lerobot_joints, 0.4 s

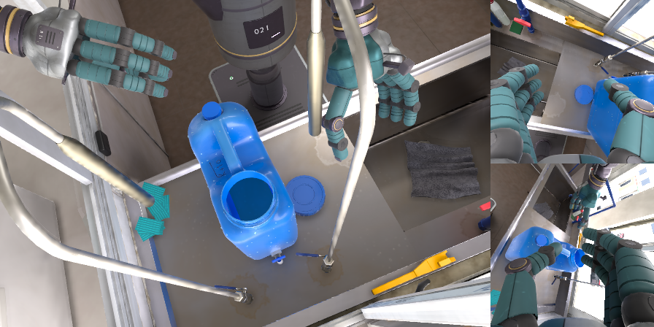R joints 43 4 6 104 43 78 -88, 575 -348 569, 38 77 -51, 63 19 75, 46, tips 0 -39 232, 37 36 234, 0 36 234, -37 36 234. L joints -39 32 -26 109 141 -19 -23, 785 38 352, 53 -3 -84, 26 -94 21, 152, tips 0 92 232, 37 -88 235, 0 -88 235, -37 -88 235. Torso joints 174. Camera 1098 -250 1128, -42 -1 -91, 35 92 -17
{"right_j1.pos": 42.6, "right_j2.pos": 4.0, "right_j3.pos": 6.3, "right_j4.pos": 103.8, "right_j5.pos": 42.6, "right_j6.pos": 77.8, "right_j7.pos": -87.7, "right_grip.pos": 23, "right_thumb_x.pos": 0.0, "right_thumb_y.pos": -38.9, "right_thumb_z.pos": 231.5, "right_index_x.pos": 36.8, "right_index_y.pos": 35.5, "right_index_z.pos": 234.4, "right_middle_x.pos": 0.0, "right_middle_y.pos": 35.5, "right_middle_z.pos": 234.4, "right_ring_x.pos": -36.8, "right_ring_y.pos": 35.5, "right_ring_z.pos": 234.4, "left_j1.pos": -38.7, "left_j2.pos": 31.6, "left_j3.pos": -26.0, "left_j4.pos": 109.4, "left_j5.pos": 141.1, "left_j6.pos": -18.5, "left_j7.pos": -23.0, "left_grip.pos": 75, "left_thumb_x.pos": 0.0, "left_thumb_y.pos": 91.5, "left_thumb_z.pos": 231.6, "left_index_x.pos": 36.8, "left_index_y.pos": -88.3, "left_index_z.pos": 234.8, "left_middle_x.pos": 0.0, "left_middle_y.pos": -88.3, "left_middle_z.pos": 234.8, "left_ring_x.pos": -36.8, "left_ring_y.pos": -88.3, "left_ring_z.pos": 234.8, "t1.pos": 173.6}

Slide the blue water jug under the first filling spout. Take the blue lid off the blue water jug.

{"right_j1.pos": 41.0, "right_j2.pos": 5.5, "right_j3.pos": 7.7, "right_j4.pos": 101.1, "right_j5.pos": 37.5, "right_j6.pos": 74.9, "right_j7.pos": -95.5, "right_grip.pos": 23, "right_thumb_x.pos": 0.0, "right_thumb_y.pos": -38.3, "right_thumb_z.pos": 231.4, "right_index_x.pos": 36.9, "right_index_y.pos": 36.2, "right_index_z.pos": 234.3, "right_middle_x.pos": 0.0, "right_middle_y.pos": 36.2, "right_middle_z.pos": 234.3, "right_ring_x.pos": -36.9, "right_ring_y.pos": 36.2, "right_ring_z.pos": 234.3, "left_j1.pos": -35.5, "left_j2.pos": 37.3, "left_j3.pos": -17.5, "left_j4.pos": 102.4, "left_j5.pos": 144.0, "left_j6.pos": -34.9, "left_j7.pos": -10.7, "left_grip.pos": 75, "left_thumb_x.pos": 0.0, "left_thumb_y.pos": 91.0, "left_thumb_z.pos": 232.0, "left_index_x.pos": 36.9, "left_index_y.pos": -88.5, "left_index_z.pos": 234.8, "left_middle_x.pos": 0.0, "left_middle_y.pos": -88.6, "left_middle_z.pos": 234.7, "left_ring_x.pos": -36.9, "left_ring_y.pos": -88.6, "left_ring_z.pos": 234.7, "t1.pos": 173.3}
